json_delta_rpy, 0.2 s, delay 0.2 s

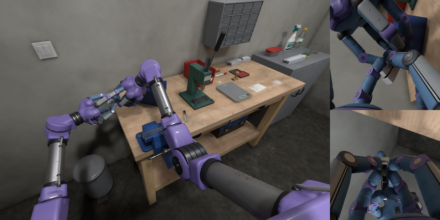R 791 1 159, 35 57 -75, -87 49 -3, 19, tips 0 -21 177, 18 3 177, 2 18 177, -18 -3 177. L 768 30 191, 51 -86 -4, -69 -38 -62, 0, tips 0 9 179, 116 0 177, 0 -10 179, -116 0 177. Camera 100 -25 658, 72 -23 -65, -30 -95 0

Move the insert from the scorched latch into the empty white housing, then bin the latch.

{"right": {"grip": 0.02}, "left": {"position": {"x": 0.2, "y": 3.4, "z": -2.1}, "rotation": {"roll": -1.5, "pitch": -0.5, "yaw": -0.9}}}
